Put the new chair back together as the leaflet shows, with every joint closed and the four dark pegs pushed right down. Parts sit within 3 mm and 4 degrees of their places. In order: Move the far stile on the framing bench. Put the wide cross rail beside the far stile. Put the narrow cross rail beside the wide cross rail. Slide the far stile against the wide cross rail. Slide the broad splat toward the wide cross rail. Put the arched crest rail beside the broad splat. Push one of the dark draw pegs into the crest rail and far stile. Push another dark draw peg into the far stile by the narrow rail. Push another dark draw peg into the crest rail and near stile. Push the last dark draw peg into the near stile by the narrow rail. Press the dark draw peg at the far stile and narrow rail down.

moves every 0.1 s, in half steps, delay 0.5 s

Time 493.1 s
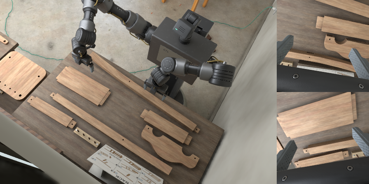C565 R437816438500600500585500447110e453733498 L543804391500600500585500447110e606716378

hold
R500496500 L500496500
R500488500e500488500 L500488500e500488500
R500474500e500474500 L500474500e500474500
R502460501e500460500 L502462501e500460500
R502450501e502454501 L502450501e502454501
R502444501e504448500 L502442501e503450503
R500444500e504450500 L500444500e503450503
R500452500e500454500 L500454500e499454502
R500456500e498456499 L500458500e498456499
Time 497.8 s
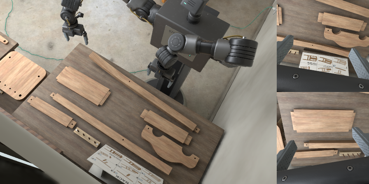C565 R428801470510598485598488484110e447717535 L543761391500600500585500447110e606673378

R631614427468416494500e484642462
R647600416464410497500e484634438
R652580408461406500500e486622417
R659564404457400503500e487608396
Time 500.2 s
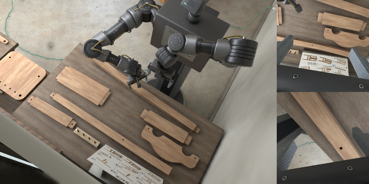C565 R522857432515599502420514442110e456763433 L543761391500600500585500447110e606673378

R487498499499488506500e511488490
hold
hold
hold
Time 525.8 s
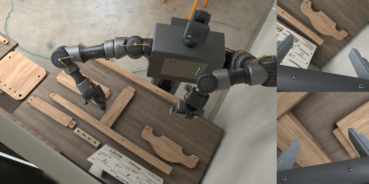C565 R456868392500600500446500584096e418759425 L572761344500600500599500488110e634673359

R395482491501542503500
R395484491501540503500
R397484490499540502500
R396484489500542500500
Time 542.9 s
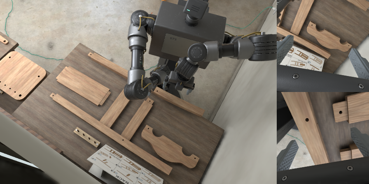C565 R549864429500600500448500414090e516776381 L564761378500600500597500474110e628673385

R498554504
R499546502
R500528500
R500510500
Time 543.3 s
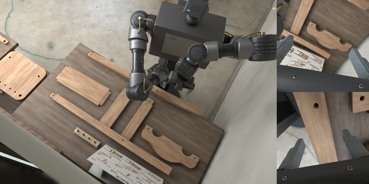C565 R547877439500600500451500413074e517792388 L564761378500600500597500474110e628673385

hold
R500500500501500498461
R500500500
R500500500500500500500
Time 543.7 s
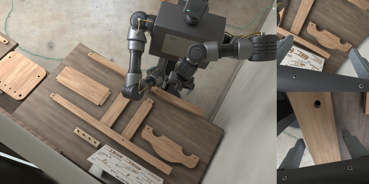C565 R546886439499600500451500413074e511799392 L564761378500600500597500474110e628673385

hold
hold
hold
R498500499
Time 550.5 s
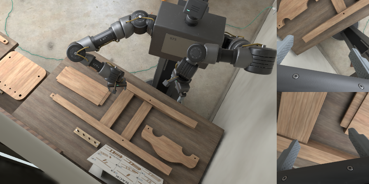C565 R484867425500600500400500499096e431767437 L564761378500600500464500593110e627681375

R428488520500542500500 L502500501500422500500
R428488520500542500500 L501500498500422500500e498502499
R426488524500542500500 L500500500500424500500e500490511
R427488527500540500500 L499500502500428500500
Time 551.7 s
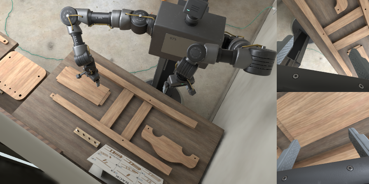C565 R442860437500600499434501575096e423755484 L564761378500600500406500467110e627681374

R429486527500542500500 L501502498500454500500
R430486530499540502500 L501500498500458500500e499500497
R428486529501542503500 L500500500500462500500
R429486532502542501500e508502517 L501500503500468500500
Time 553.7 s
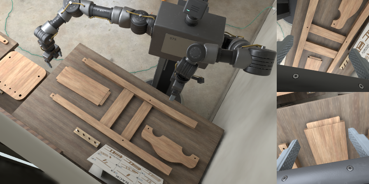C565 R381849464501600500550500587096e425752496 L564761378500600500460500408110e627681375

hold
R500512500
R497536501 L502500501
R495564502
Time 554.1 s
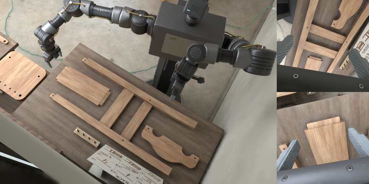C565 R381849464500600500550500587096e426752496 L564760378500600500460500408110e627681375

R490586502
R489598504
R488602503499500502500
R492594503
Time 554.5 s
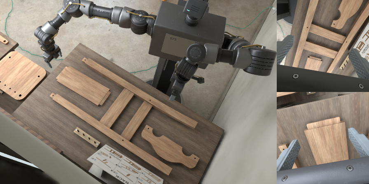C565 R381851464500600500550500587096e425752495 L564760378500600500460500408110e627681375

R497580503
R499566502
R500556500
R504540495
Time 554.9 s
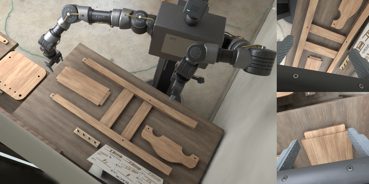C565 R379870465501600500550500587096e424758483 L564761378500600500460500408110e627681375

R513522490
R521506487
R526498485500502500500
R530498483
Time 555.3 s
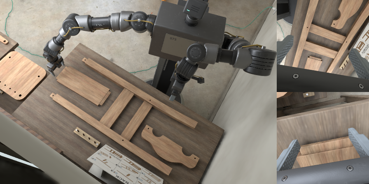C565 R379884465500600500550500587096e425769475 L564761378500600500460500408110e627681375

R531498483500504500500
R530498483
R530498483
R530500483500502500500
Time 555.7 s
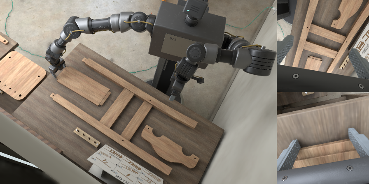C565 R381887463500600500550500587096e425770475 L564761378500600500460500408110e627681375

R530500483500504500500
R524498486
R513498490
hold
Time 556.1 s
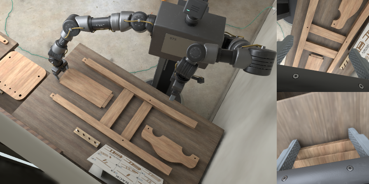C565 R387886460500600500552500586096e424767476 L564761378500600500460500408110e627681375

hold
R503500497
R508500497
R511500494
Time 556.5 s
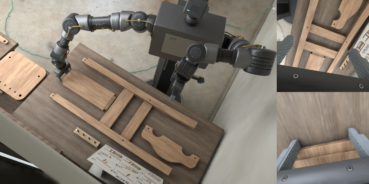C565 R391886457499600500553500585096e424766477 L564761378500600500460500408110e627681375

R511500494
R510500493
R510500493
R512500492
R515500491
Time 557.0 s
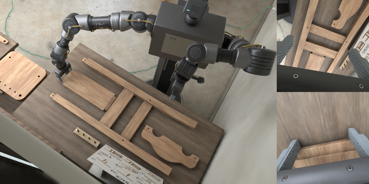C565 R392886457499600500553500585096e424765477 L564761378500600500460500408110e627681375

R515500491
R512500492
R512500492
R513500490
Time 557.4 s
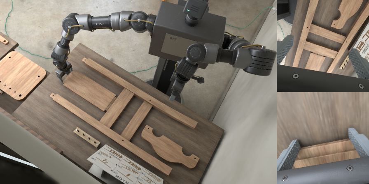C565 R394886456499600500553500585096e424765477 L564761378500600500460500408110e627681375

R512500492
R510500493
R510500493
hold
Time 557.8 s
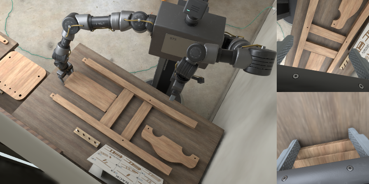C565 R396886454499600500553500585096e424765478 L564761378500600500460500408110e627681375

hold
R500496500 L505512493
R497490501 L508526486
R499468502 L513544475
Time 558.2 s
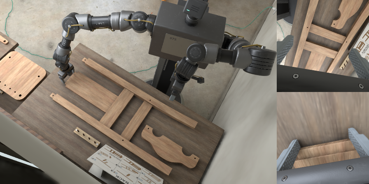C565 R398886453499600500553500585096e424765478 L564761378500600500460500408110e627681375

R504444500500500500490 L516556470
R514418493 L517564466e506536466
R527408484 L517568466e506538466
R553426464 L518570464e506540466
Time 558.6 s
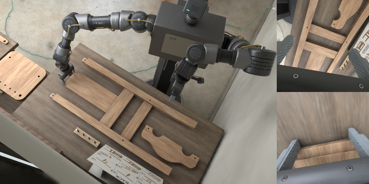C565 R397886453500600500553500585096e424764478 L564763377500600500460500408110e627682373

R576454448501502498500 L519570462e506542466
R591478433501504498500 L518570460e506544468
R594490430 L516570459e507546468
R595494428500502500500 L517570462e507546470
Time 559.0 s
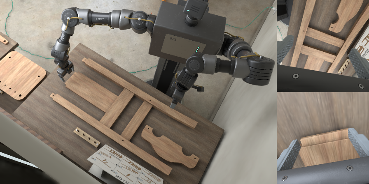C565 R400872451499600500553501585086e424757487 L567775371500600500460500408110e628689367

R595494433500502500500 L518568464e507546470
R595494433 L517568466e506546472
R596494431501502498500 L518570464e505548474
R597494429501504498500 L517570462
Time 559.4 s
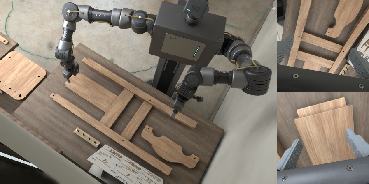C565 R416866440499600500554500584086e424755486 L571788363500600500460500408110e629698360

R596494431 L518570460
R595494433500502500500 L520568461
R595494433500502500500e514514404 L520568461
R595494433 L521566461
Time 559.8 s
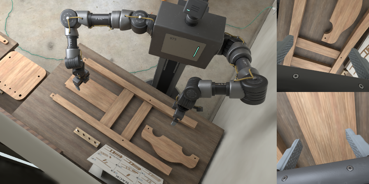C565 R434865427499600500556500583086e423758474 L574802356500600500460500408110e630707355

R594494432500502500500 L522566460500500500476
R596494431500504500500 L524562456
R596494431 L525562454e508542488
R596492431 L528560451e511538490
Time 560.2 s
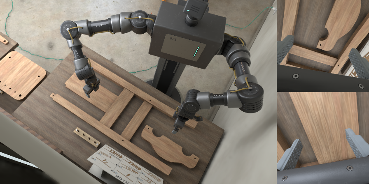C565 R452863413500600500557500582086e425762457 L577816348500600500460500408110e632717350

R594492432500502500500 L528558451e509538491
R595492433 L528554451
R595494433501502498500e569504404 L529554449
R595494433501502498500e573486403 L530552448499498502500
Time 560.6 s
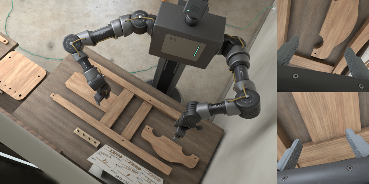C565 R471862400499600500559500581086e431766436 L582828340500600500460500408086e634726347

R594494432500504500500e581484407 L530552448e518556493
R594492432e586490415 L532552447e518560495
R595492433500502500500e587500427 L532552447500500500500e513560495
R595492433498502499500e588500434 L531548450e507556499
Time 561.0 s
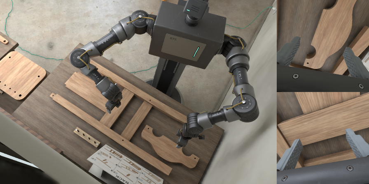C565 R489861386500600500560500580086e443767416 L587839330500600500460500408086e635734346

R595494433 L527544455
R594494432500502500500 L522534466
R595492433500504500500e606482444 L515524476
R595492433e607478451 L508512488
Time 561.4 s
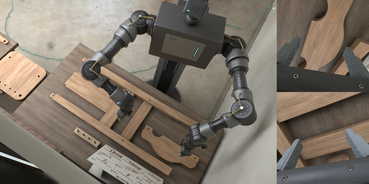C565 R507860373500600500562500579086e460765399 L593850320499600501460500408086e638745344

R594492432e610484459
R590494435498502499500e611496466
R584494439
R564496454498502499500 L500500500
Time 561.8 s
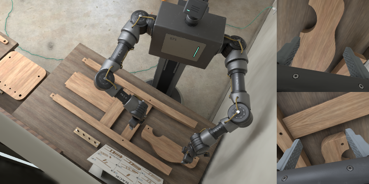C565 R526859359500600501563499578086e479765387 L597857312500600501460501408086e638752344

R544496469
R522498486
hold
hold
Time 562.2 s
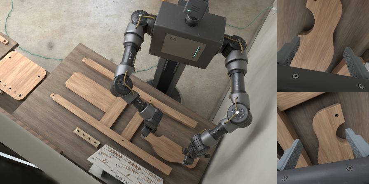C565 R543857346500600500564500577086e500763380 L598857312500600500460500408086e637753344

hold
hold
R500528500 L503526497e501530503
R500558500 L508556497e497558503
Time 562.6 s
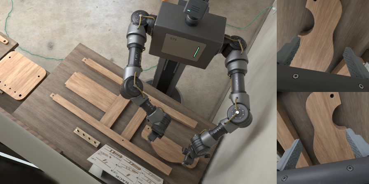C565 R549857342500600500565500576086e508763379 L598858312500600500460500408086e637753344

R499586502502502501500 L513584495e488572508
R500594500 L512592492
R500590500 L509588495
R499576502 L503574499e479568517
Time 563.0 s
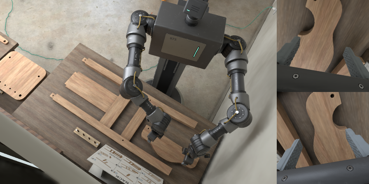C565 R549858342500600500565500576086e508764379 L598859311500600500460500408086e637754344

R499562502497500501500 L500560500e479560517
R500552500 L500552500
R500532500 L500532500
L500514500
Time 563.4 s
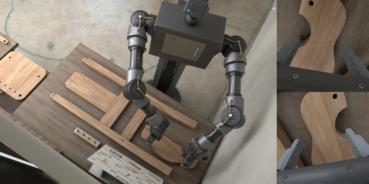C565 R549876342500600501565499576086e515775381 L600876310500600501460501408086e634768347

R500502500
R499500502500500500460 L502500501498500499460
R499500502500500500460 L500498500498500499460
R500500500500500500460 L500498500500500500460
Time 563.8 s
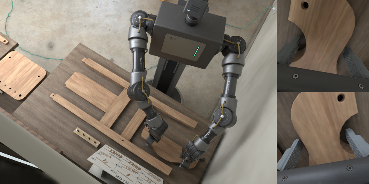C565 R549885342500600500565500576086e519782383 L600885310500600501460501408086e631777349

R500500500500500500471 L500500500500500500465
hold
hold
hold
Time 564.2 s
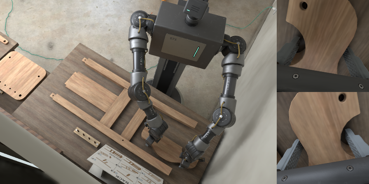C565 R549886342500600500565500576069e520783384 L600886310500600500460500408075e630778350

hold
R501496498 L497498501
R501480498 L497480501
R501458498 L497460501
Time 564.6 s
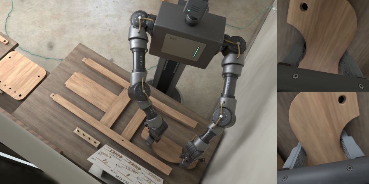C565 R549886342500600500564500577063e519783384 L601886310500600500459500409063e630778350

R503438499 L497438501
R501430503 L498430504
R504428506 L499428508
R505430513500506500500e467450490 L500430511502496501500
R510432526500514500500 L495432511502504501500
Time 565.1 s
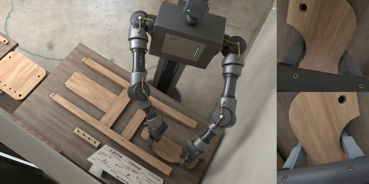C565 R549885342499600500564500577063e517781383 L601885310500600500458500409063e632776349

R517434540500522500500 L492432512502512501500
R522436554498528499500e467466496 L491434516502518501500
R524438559500528500500e481458494 L488438521502518501500
R523446556500526500500e487460494 L490446522502516501500e508454497
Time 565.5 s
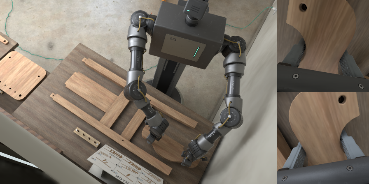C565 R549874343499600500564500577063e513775381 L601874311500600500458500409063e636768346

R520458544500520500500e495464496 L492458518502512501500
R513474525500514500500 L495474511
L496488505
hold
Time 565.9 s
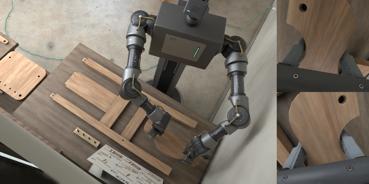C565 R552861351500600500573500569063e505765380 L600861313500600500447500415063e641757344

hold
B500500499
B500500495
B500500488
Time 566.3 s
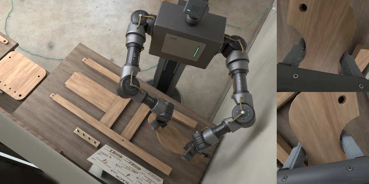C565 R555854359500600500579500561063e504761379 L599854316500600500439500421063e642752344

L497494503 B500500482
B500500476
R497496501 L493494501500496500500 B500500470
B500500464
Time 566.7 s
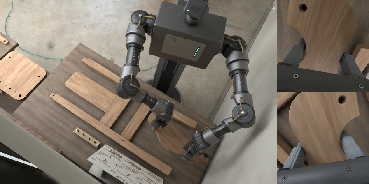C565 R555854359500600500580500561063e504761380 L598854316500600500439500421063e642752344

B500500459
B500500454
B500500449
B500500445
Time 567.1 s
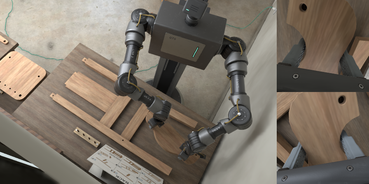C565 R548854361500600500583500556063e497761385 L589854315500600500434500424063e633752340

B500500440
L497494503 B500500435
L496494505 B500500431
B500500427
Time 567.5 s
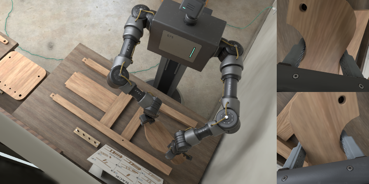C565 R534854366500600500590500544063e486761398 L569854316500600500425500434063e614752335

B500500424
B500500422
R502494501 B500500419
B500500417
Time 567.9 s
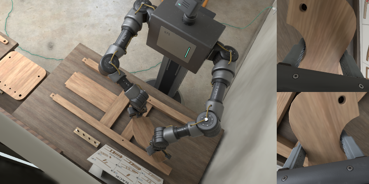C565 R518854376500600500595500530063e477761412 L544854320500600500416500446063e595752332

B500500416
R502496501 B500500415
B500500414
L500496504 B500500414
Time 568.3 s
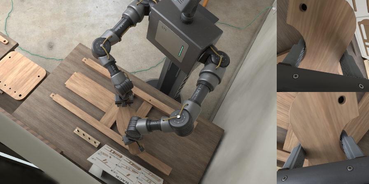C565 R495854396500600500600500504063e464761446 L506854336500600500405500470063e554752335

B500500412
B500500413
B500500415
B500500417
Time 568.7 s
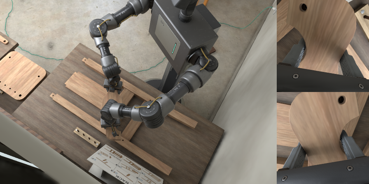C565 R479854421500600500598500479063e461761477 L475854360500600500400500495063e521752347

B499500419
B499500421
B500500422
B501500427
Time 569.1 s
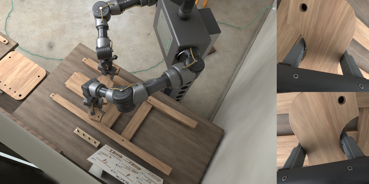C565 R469854450500600500589500455063e466761509 L449854392500600500402500521063e491752368

B500500430
B500500433
B500500438
R502494496 L503494499 B500500442
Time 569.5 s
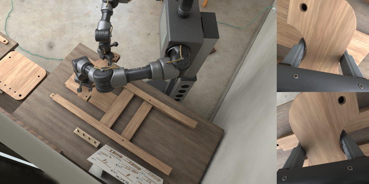C565 R467854478500600500576500435063e478761536 L434854427500600500410500544063e469752394

B500500447
B500500452
L502492501 B500500458
R500496496 L503492499 B500500463
